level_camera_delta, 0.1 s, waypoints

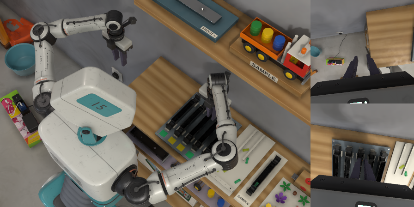R 200 1681 919, 0 100 0, 73 0 -68, 14. L -185 1602 1151, 0 100 0, 74 0 -68, 35. Base. Camera 1734, -2 86 50, 100 2 0

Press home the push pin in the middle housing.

R499502494500500500500 L500500500500500500500 B500500500
